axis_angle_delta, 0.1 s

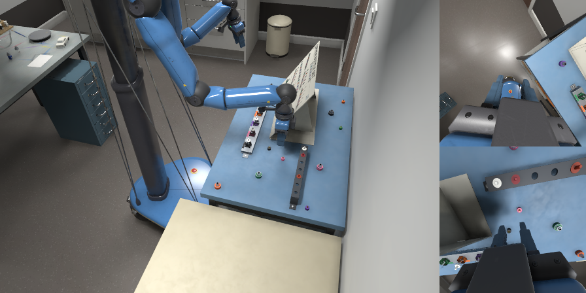R 541 -261 142, 2 0 -100, -25 -97 -1, 30. L 377 378 229, 22 12 -97, 48 -88 0, 40. Base. Camera 370 -1219 1067, -6 70 -71, 100 4 -4

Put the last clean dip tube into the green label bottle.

right position: 4.5 -1.4 0.2; rotation: -0.46 0.54 -0.70 0.7
left position: 0.0 0.0 0.0
base: 0.0 0.0 0.0
